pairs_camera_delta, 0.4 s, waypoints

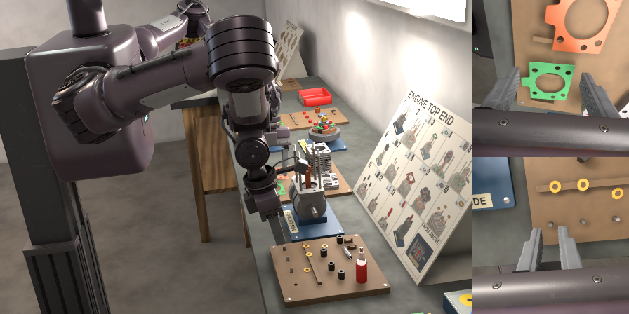R 91 167 1134, 29 88 37, 9 37 -93, 18. L 92 41 1447, 5 99 16, 99 -7 10, 70. Base. Camera 630, -11 -92 -38

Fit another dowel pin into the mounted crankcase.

R: position x=+3 y=+21 z=+7 rotation rx=-0.1 ry=-0.5 rz=-0.1 | L: position x=+0 y=+0 z=+0 | base forward=+0 left=+0 turn_left=+0.0
